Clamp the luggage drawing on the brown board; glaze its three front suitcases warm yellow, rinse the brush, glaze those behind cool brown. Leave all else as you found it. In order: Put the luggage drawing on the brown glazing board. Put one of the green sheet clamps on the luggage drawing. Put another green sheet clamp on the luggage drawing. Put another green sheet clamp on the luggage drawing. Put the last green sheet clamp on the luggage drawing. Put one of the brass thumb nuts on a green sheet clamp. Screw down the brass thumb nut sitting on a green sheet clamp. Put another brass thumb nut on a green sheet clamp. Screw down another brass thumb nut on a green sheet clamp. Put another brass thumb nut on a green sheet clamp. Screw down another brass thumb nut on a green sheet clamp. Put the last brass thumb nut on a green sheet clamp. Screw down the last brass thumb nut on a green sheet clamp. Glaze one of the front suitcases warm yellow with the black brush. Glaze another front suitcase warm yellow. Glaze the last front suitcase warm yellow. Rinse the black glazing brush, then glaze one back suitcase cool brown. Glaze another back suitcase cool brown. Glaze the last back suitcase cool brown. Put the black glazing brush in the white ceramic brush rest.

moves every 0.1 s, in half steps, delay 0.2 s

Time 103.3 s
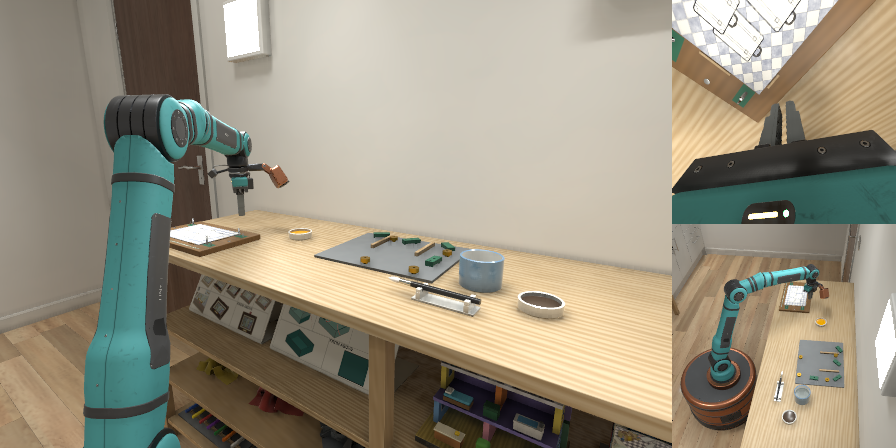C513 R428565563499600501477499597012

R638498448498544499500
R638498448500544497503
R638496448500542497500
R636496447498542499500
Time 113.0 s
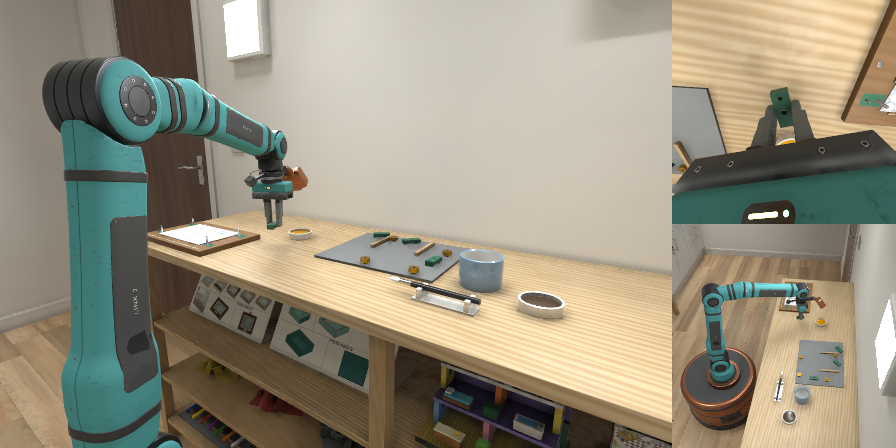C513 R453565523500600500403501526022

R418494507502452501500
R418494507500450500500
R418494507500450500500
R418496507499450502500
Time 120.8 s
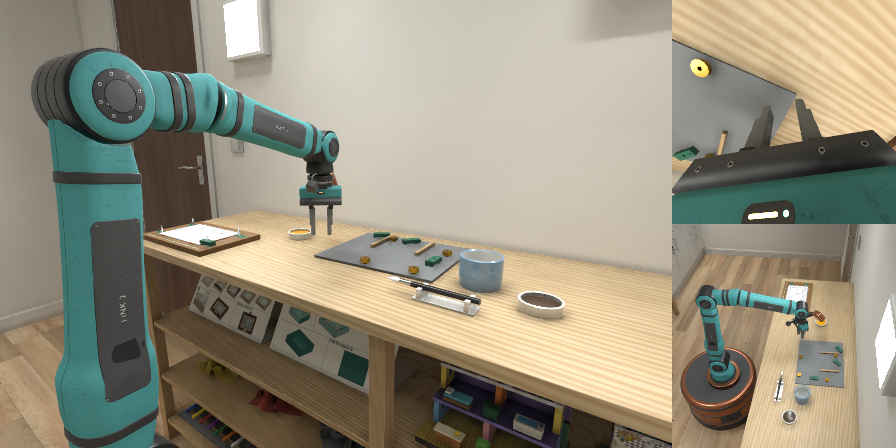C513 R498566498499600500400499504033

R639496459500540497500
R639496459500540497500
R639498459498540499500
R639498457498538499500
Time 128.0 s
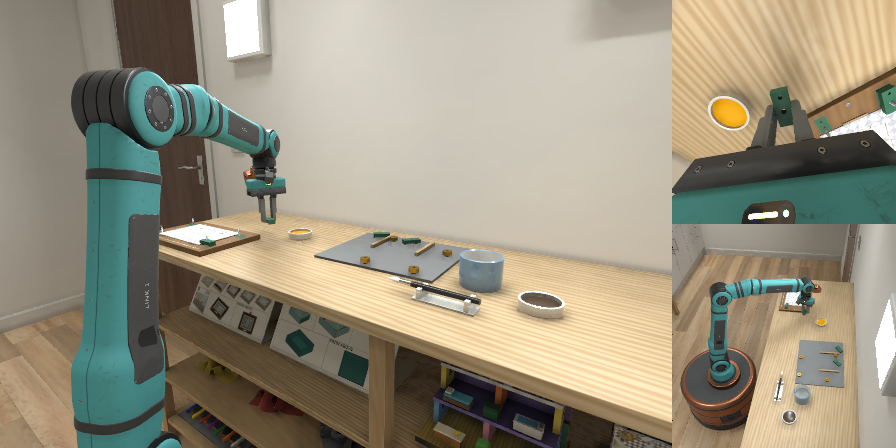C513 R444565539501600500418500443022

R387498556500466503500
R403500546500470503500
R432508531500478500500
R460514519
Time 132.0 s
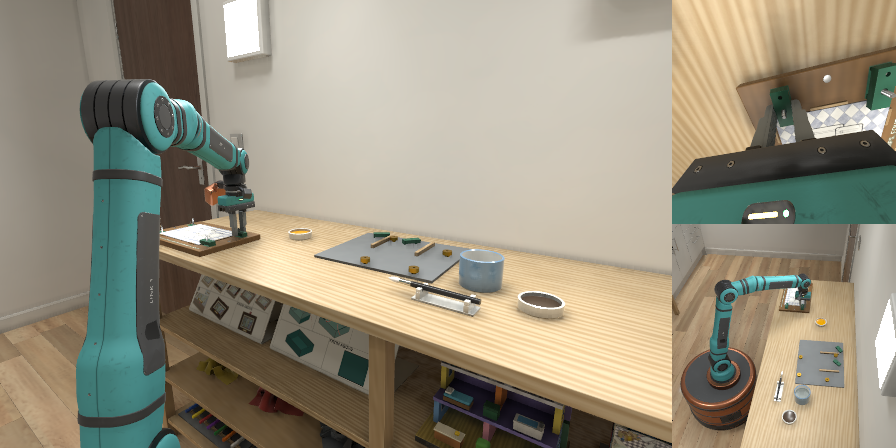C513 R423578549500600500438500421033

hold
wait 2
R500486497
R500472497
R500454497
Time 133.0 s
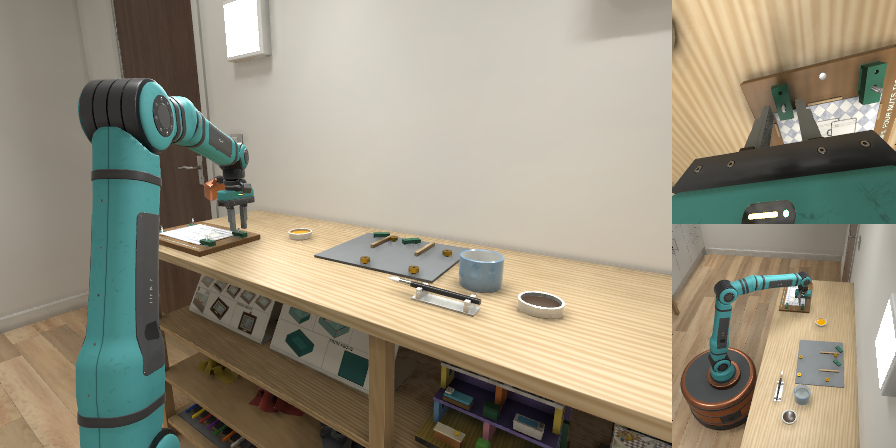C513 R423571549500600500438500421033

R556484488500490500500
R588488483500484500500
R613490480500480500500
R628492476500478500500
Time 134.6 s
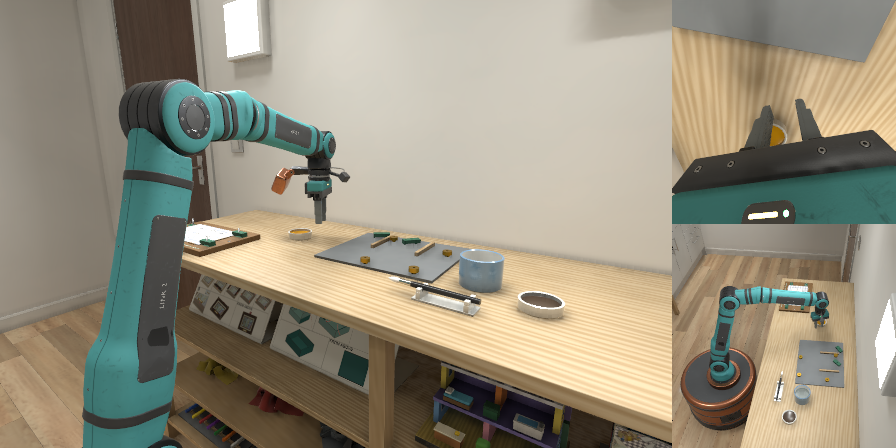C513 R496566536499600500479500402033

R638496474498476499500
R638496474500476500500
R637496475501476498500
R637496475501476498500
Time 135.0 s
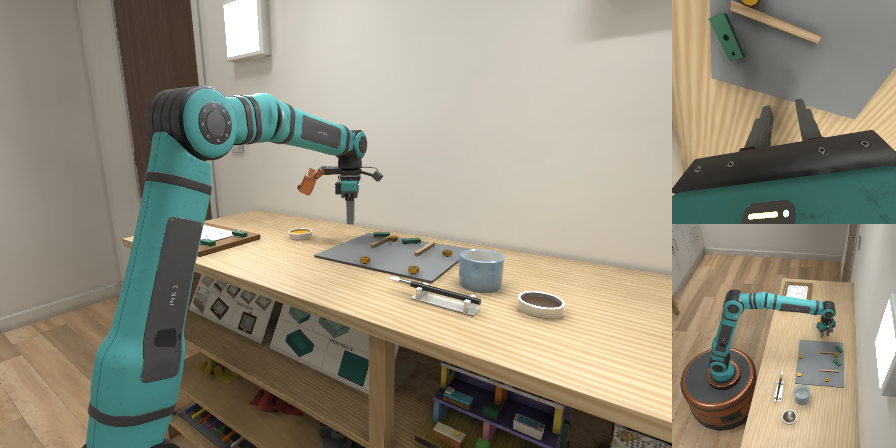C513 R519566532499600500493500400033

R635498474500476497500
R632500474498476499500
R623504477498478499500
R599508481500484500500
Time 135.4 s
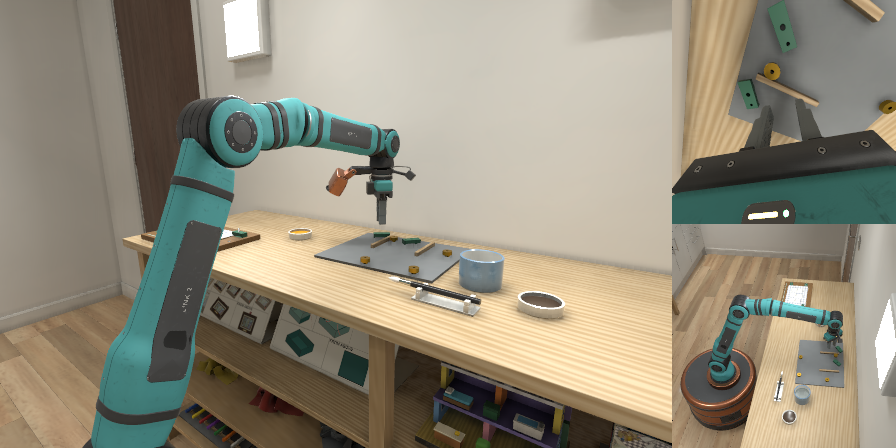C513 R539566529499600500506500400033

R571512485501488498500
R539518490
R518522494
R505526497
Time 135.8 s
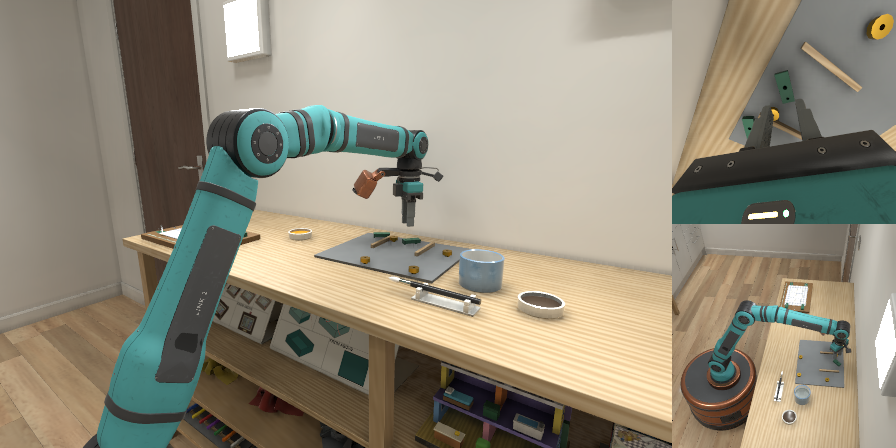C513 R558568526499600500517500402033

R501528498
R498520499
R498510499
hold
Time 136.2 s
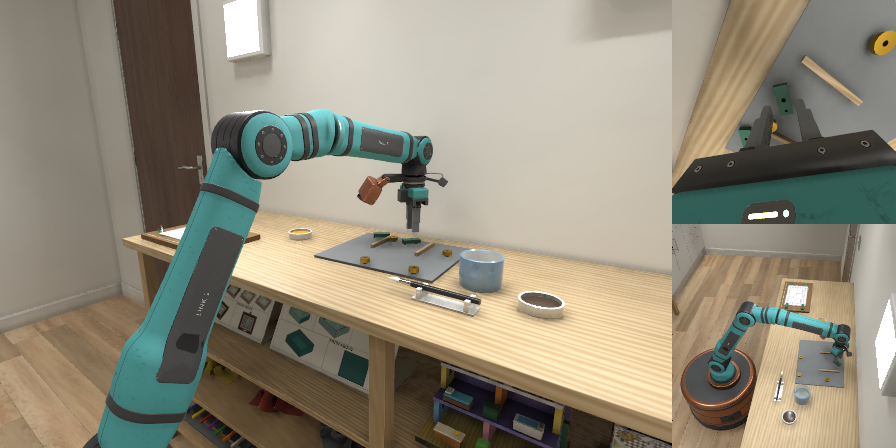C513 R560572525500600500518500402033

hold
R500504497
R500512497
R500524497
R498530499
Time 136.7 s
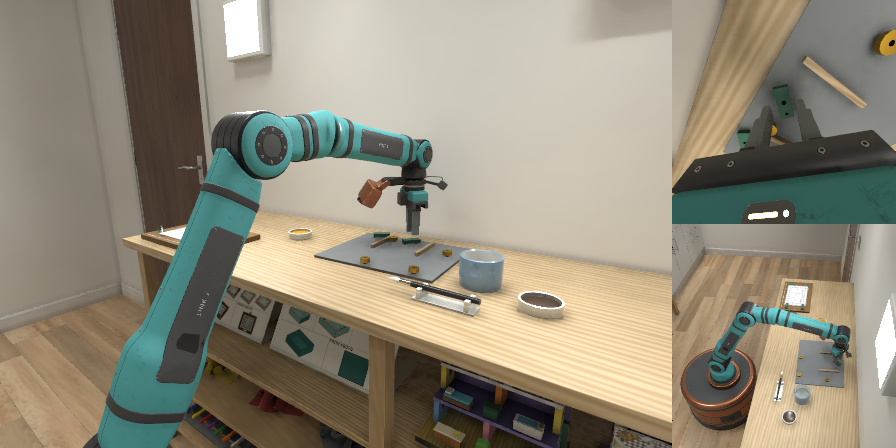C513 R560573525500600500518500402033

R498530499
R498524499
hold
R500506497
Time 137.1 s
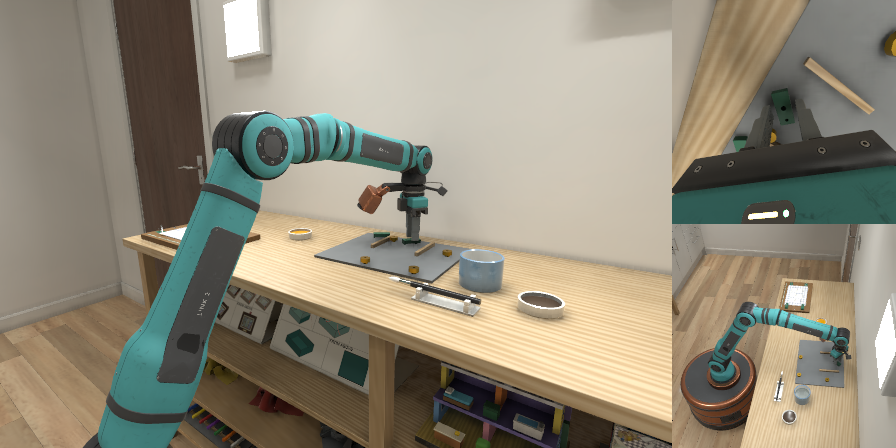C513 R560579525500600500518500402033

R500500497
R500498497500500500468
hold
hold
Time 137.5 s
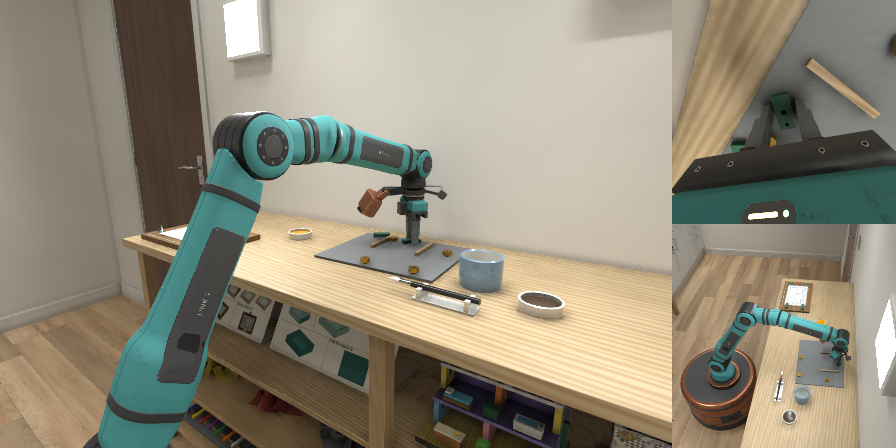C513 R560580525500600500518500402033

hold
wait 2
R498486499
R494474501
R479464507500502500500
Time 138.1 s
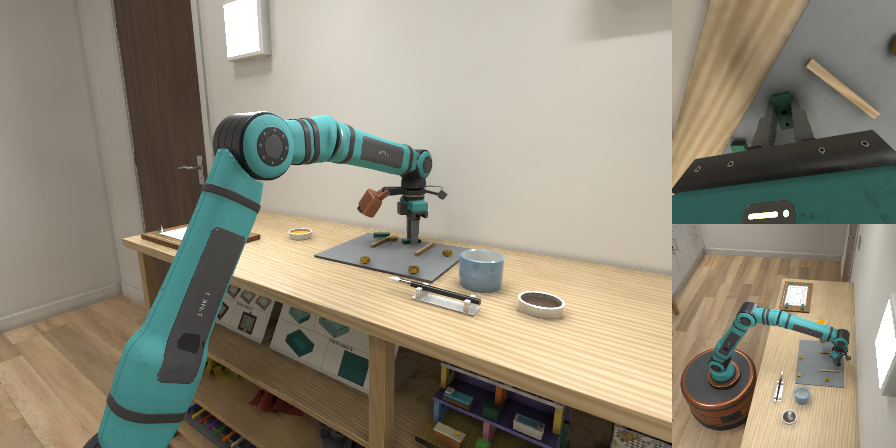C513 R560580525500600500518500402022

R459462513500504500500
R427470524500508500500
R400476533500512500500
R378482541500514500500
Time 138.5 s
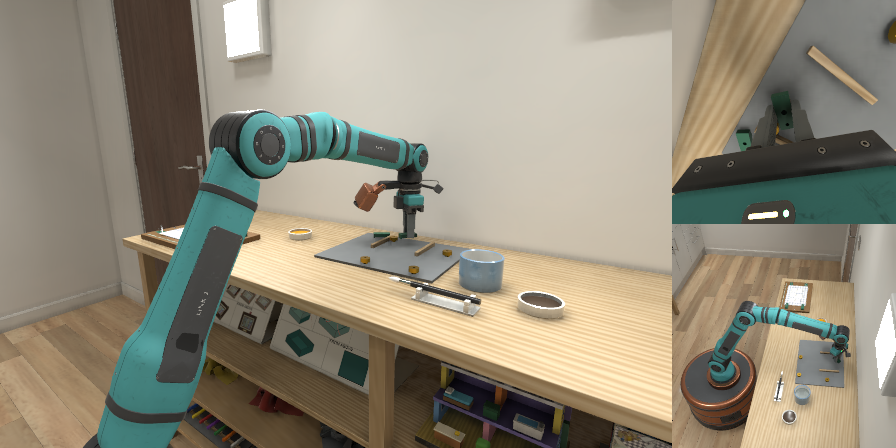C513 R554575527500600500516500401022

R368486544500516500500
R366486544500516500500
R364486543502516501500
R364486543502516501500
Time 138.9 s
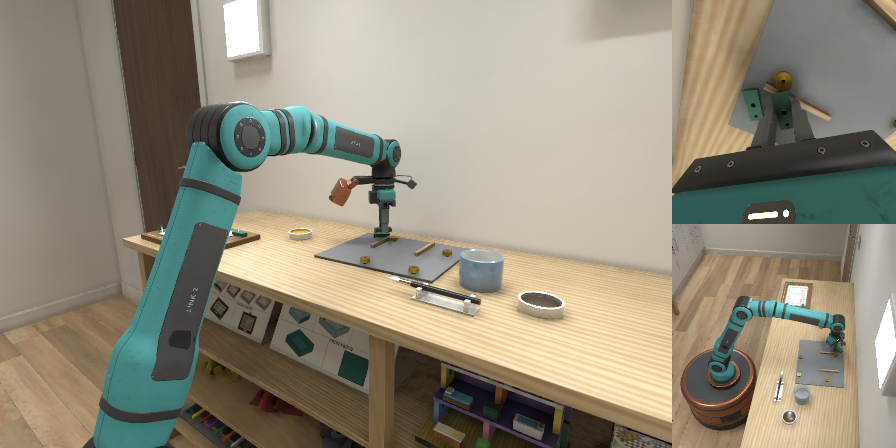C513 R533573535501600500507500400022

R364486543502516501500
R364486546502518501500
R364486546502518501500
R364486546502516501500
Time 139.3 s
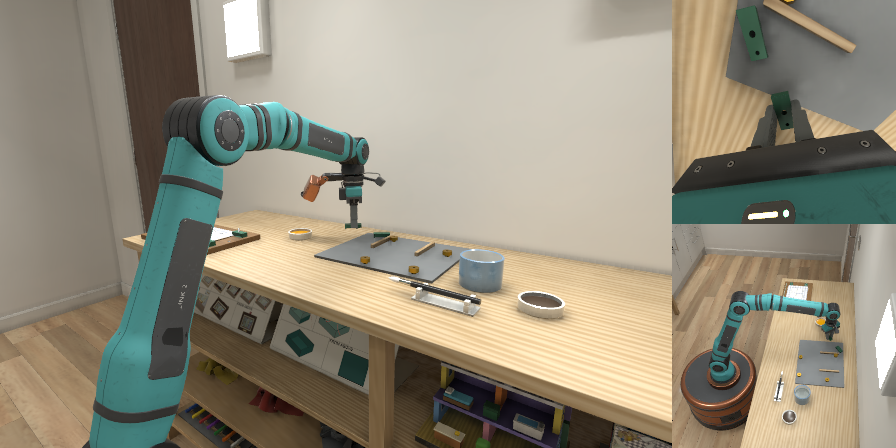C513 R511571543501600500497500400022

R364488546500516503500
R364488546500516503500
R364488546502516501500
R364488543500516500500
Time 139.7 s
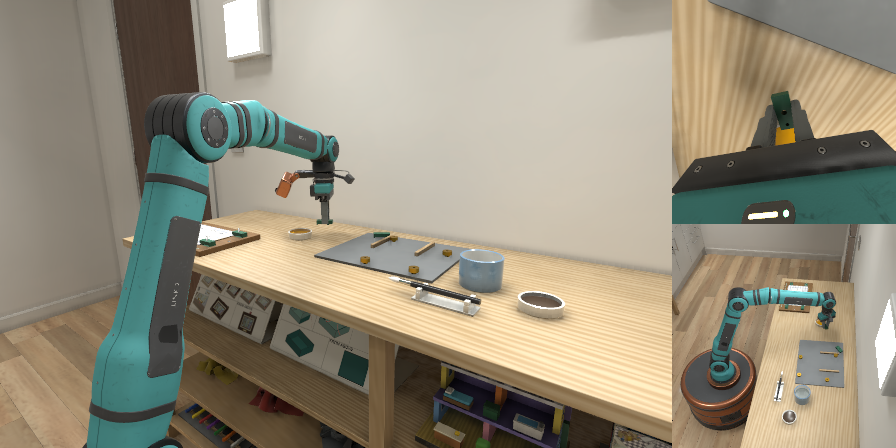C513 R491569550500600500488500401022

R364488543500516500500
R364488543502516501500
R364488546502516501500
R364486546502518501500
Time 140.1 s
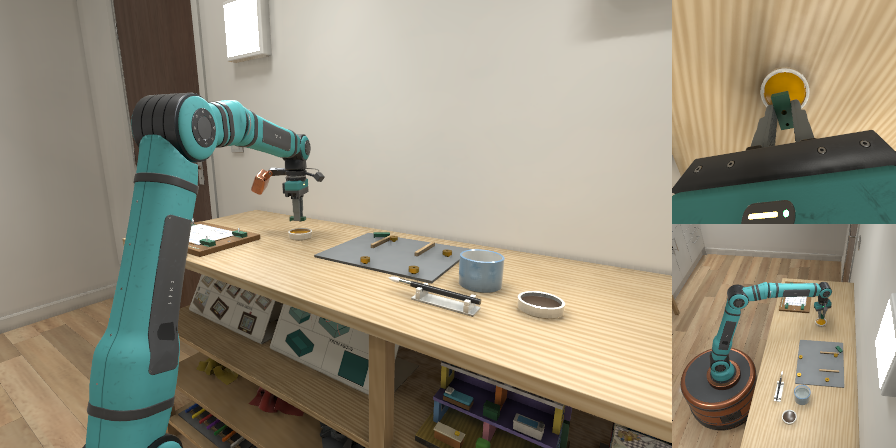C513 R468568558501600499479500402022

R364488546502518501500
R363488545502516501500
R364488543502516501500
R364488543500516500500
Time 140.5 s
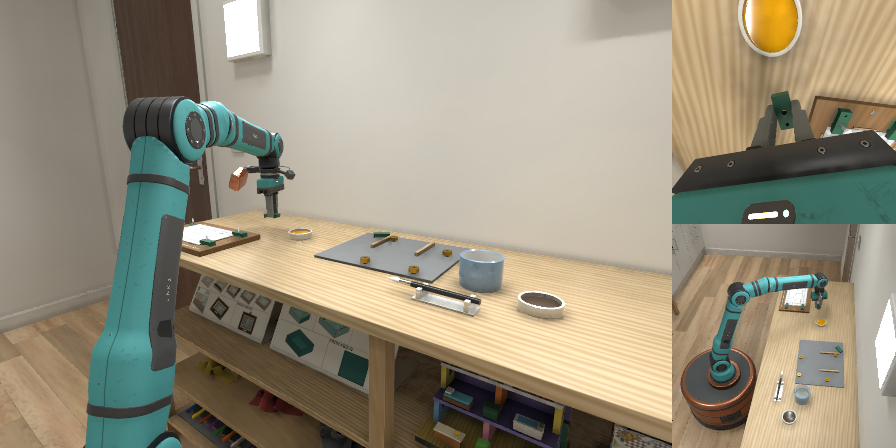C513 R443566567501600500468500405022

R366490544500516500500
R364492546500516500500
R364492546502516501500
R364492543500518503500
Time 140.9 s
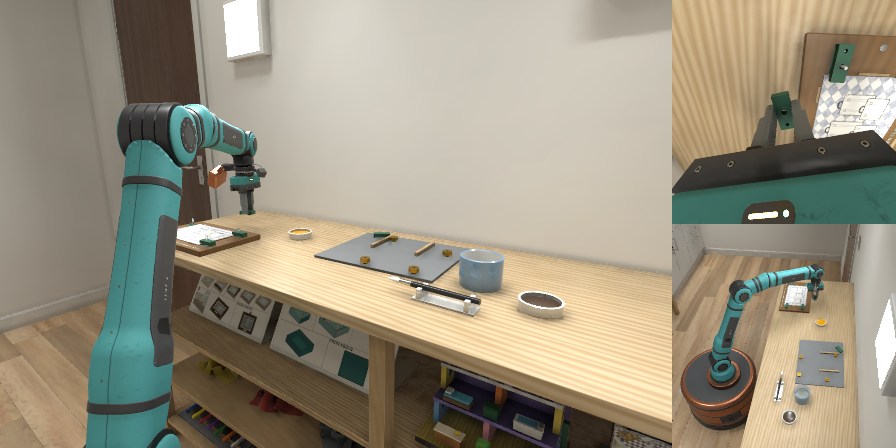C513 R420565575501600500459500409022

R364494543500518503500
R364494543502516501500
R363496545502516501500
R363496545500516500500
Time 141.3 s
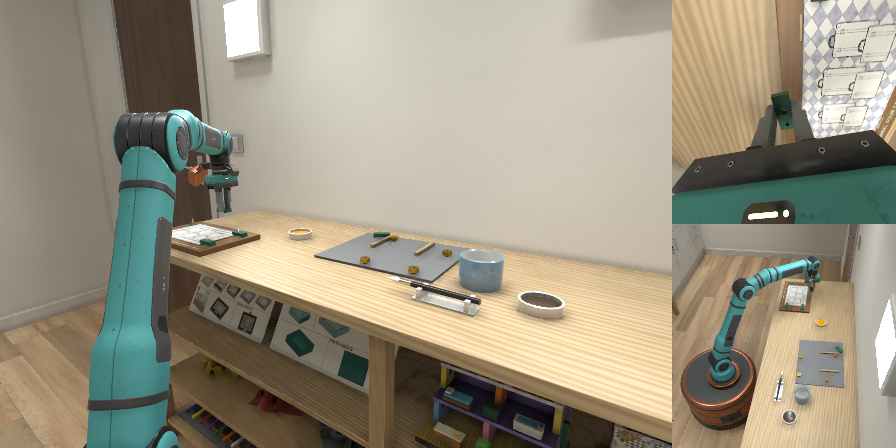C513 R400564582500600500451500413022

R366498544500516500500
R377498540500516500500
R394500534502514501500
R426506523
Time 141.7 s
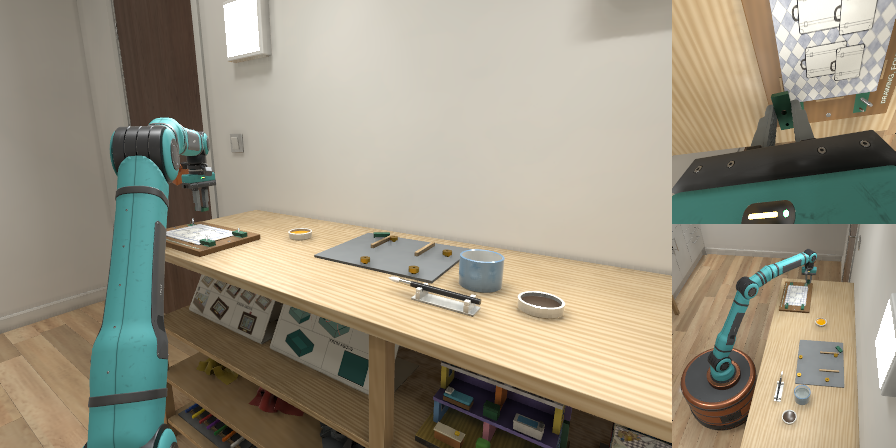C513 R375564591501600499442500419022

R454514512
R479512504500502500500
hold
hold
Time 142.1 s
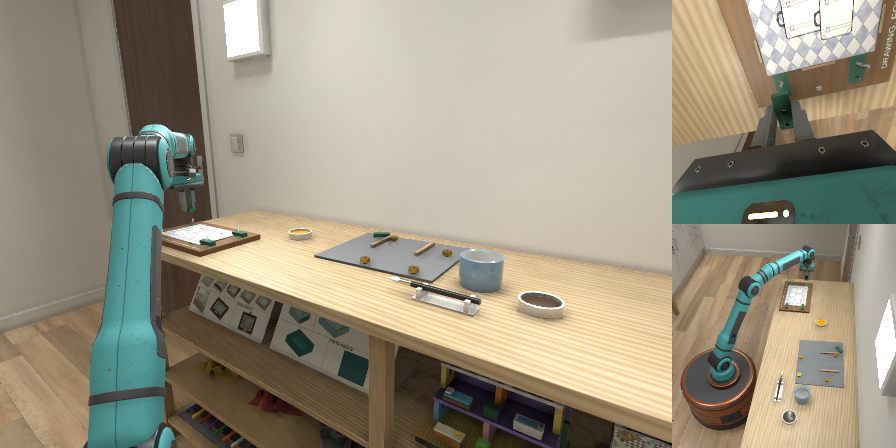C513 R365566594500600500439500421022

hold
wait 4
R506500492
R516502487
R525508479
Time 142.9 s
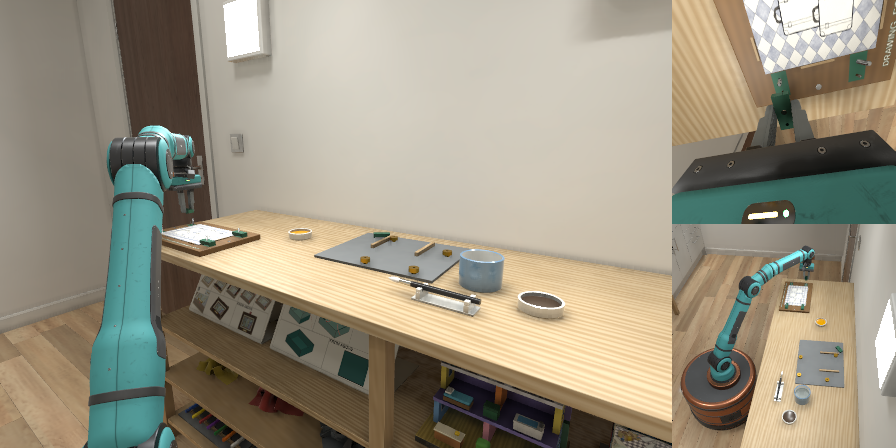C513 R365567594500600500438500421022

R530510475
R525510479
R517512485
R508512493
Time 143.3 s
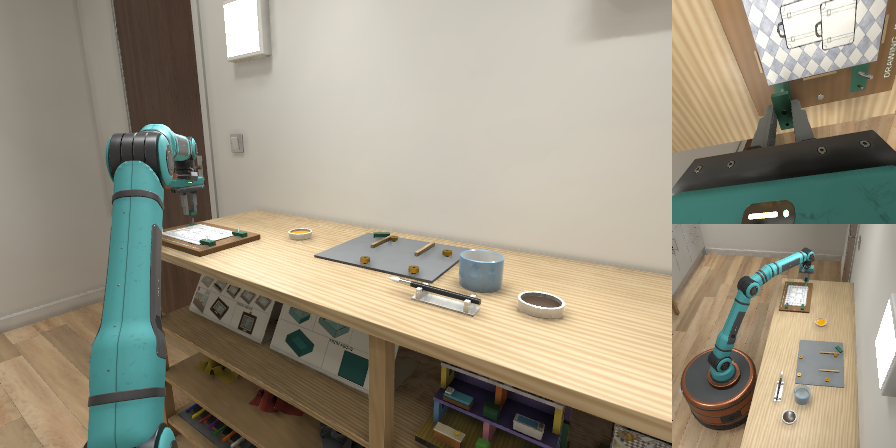C513 R369569591500600500438500421022

R502510497
R501506496
R501504496
R500502497
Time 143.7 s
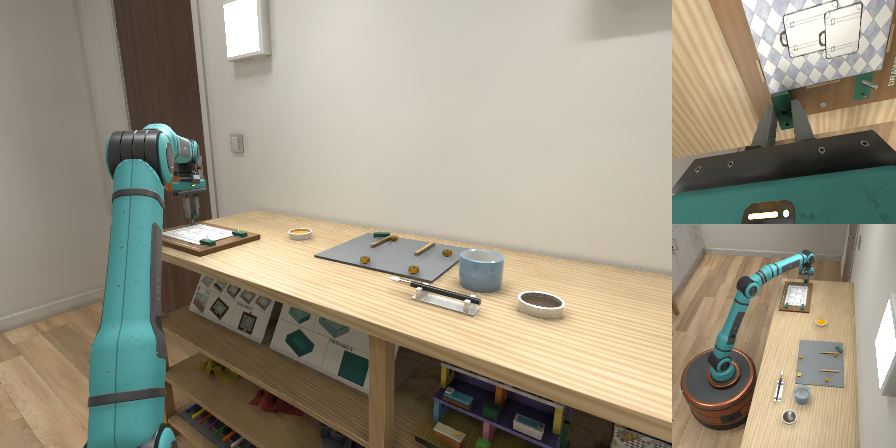C513 R370571590500600500438500421022

R500502497
hold
hold
hold
